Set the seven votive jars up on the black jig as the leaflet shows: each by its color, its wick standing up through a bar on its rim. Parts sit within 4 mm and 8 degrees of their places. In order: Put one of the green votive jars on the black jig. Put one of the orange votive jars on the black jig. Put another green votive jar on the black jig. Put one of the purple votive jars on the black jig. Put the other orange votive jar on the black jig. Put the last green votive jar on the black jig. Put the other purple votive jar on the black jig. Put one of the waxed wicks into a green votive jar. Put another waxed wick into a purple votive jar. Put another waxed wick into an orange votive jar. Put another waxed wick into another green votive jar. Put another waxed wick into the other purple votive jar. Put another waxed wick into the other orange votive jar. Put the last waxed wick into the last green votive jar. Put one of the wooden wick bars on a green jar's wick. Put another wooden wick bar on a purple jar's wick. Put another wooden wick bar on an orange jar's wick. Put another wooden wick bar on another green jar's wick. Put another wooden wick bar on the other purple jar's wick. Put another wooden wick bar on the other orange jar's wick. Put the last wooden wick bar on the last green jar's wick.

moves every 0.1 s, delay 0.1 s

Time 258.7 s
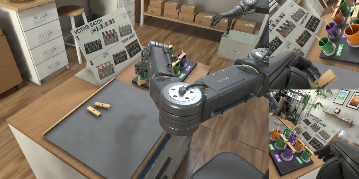C538 R619622542466590472406466505080t513490603i518589604m503590605r489590602l476588586e714589511 L513634440500600499539499408014t512476605i520450606m505449605r492465547l482465543e526586341

Re499500501 L513496564501482501500e472496573
L513497563501482501500e478495576
L513497563500481501500e485492580
L513497563500481501500
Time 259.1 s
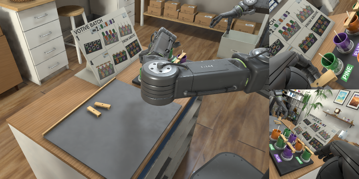C538 R619622542466590472406466505080t513490603i518589604m503590605r489590602l476588586e715589511 L517633462501600500557499418014t512476605i520450606m505449605r492465547l482465543e516585365

L513498563500482501500e499488581
L513498562501482501500e507478580
L512499559501483501500e514471576
L510498552500484501500e519469568
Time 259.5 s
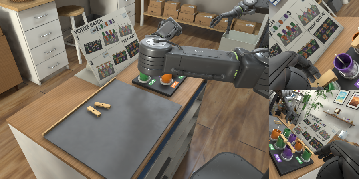C538 R619622542466590472406466505080t513490603i518589604m503590605r489590602l476588586e715589510 L522632483501600500573499432014t512476605i520450606m505449605r492465547l482465543e514581392

L508498542500487501500e521474557
L505498531500490501500e519480543
L503499520e514487528
L501499511501496501500e509492517
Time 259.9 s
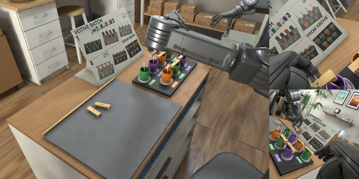C538 R619622542466590472406466505080t513490603i518589604m503590605r489590602l476588586e715589510 L525632498501600499583499443014t512476605i520450606m505449605r492465547l482465543e521572411

hold
L500499501
hold
hold
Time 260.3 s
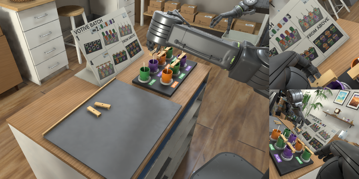C538 R619622542466590472406466505080t513490603i518589604m503590605r489590602l476588586e715589510 L525632500500600500584500446014t512476605i520450606m505449605r492465547l482465543e523570415

hold
hold
hold
L499499498
L499499497
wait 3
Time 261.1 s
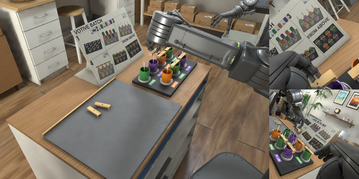C538 R619622542466590472406466505080t513490603i518589604m503590605r489590602l476588586e715589510 L525632500500600500584500446014t512476605i520450606m505449605r492465547l482465543e523570415

hold
L500502499500499500500
L499504500499498500500e504497506
L499510500499497500500e506495509
L498514500500497500500e505498509
